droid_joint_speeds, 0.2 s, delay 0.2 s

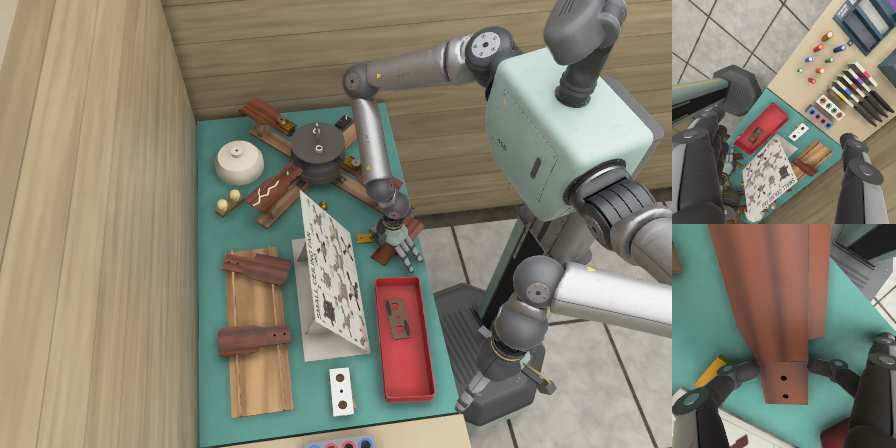R joints 58 40 -118 106 -47 -36 28, 302 -198 4, 1 -1 -100, -50 86 -1, 48, tips 0 -35 132, 23 98 133, 0 31 132, -23 97 134. L joints 161 61 -146 122 -85 30 -23, 407 382 499, 0 0 -100, 94 35 0, 126, tips 0 76 145, 23 -74 147, 0 -74 147, -23 -74 147. Torso joints 925. Base. Camera 803 628 1565, -21 -52 -83, -93 38 0

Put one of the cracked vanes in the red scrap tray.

[0.04, 0.04, 0.02, 0.10, -0.09, -0.02, 0.07, 0.75, 0.000, 0.000, 0.000, 0.000, 0.000, 0.000, 0.000, 0.000, 0.000, 0.000, 0.000, 0.000, 0.01, 0.01, 0.00, 0.01, 0.00, 0.00, 0.00, 0.00, 0.000, 0.000, 0.000, 0.000, 0.000, 0.000, 0.000, 0.000, 0.000, 0.000, 0.000, 0.000, 0.000, 0.000, 0.000, 0.00]
